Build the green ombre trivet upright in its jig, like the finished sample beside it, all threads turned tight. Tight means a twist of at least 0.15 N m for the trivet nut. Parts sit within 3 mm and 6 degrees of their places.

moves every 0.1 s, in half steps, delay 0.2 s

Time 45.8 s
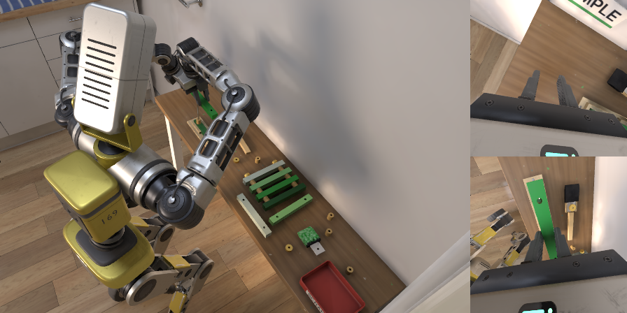C549 R478698486515599508584483552022e508644420 L455725540529591531573500432034e372657505

R500508500
R500514500
R500522500
R500528500
R499544498
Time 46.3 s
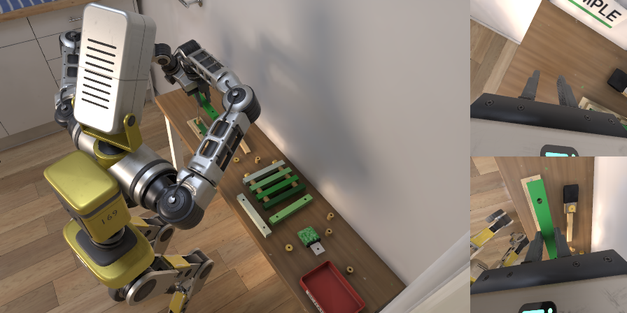C549 R478701486515598509584482552022e508645420 L455725540529590531573500432034e372657505

R500562500
R498570501
R498572501
R500572500
R500568500
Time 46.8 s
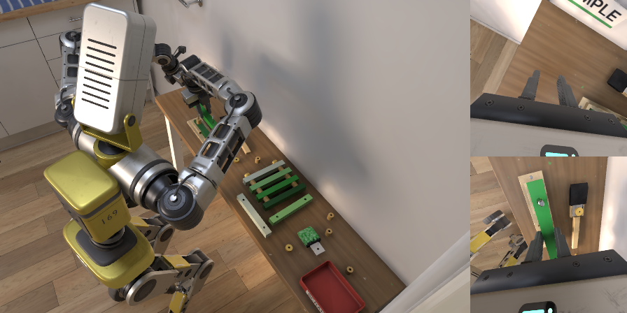C549 R478716486515598509584482552022e509652422 L455725540529590531573500432034e372657505

R500548500
R500528500
hold
hold
R500502500
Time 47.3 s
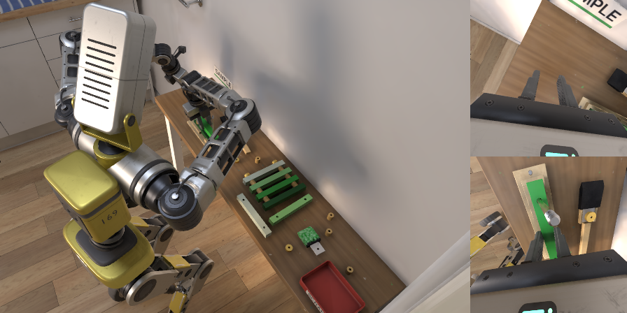C549 R478727486515598509584482552022e510658423 L455724540529590531573500432034e372657505

hold
R500502500500500500512
hold
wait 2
R500496500
R500472500
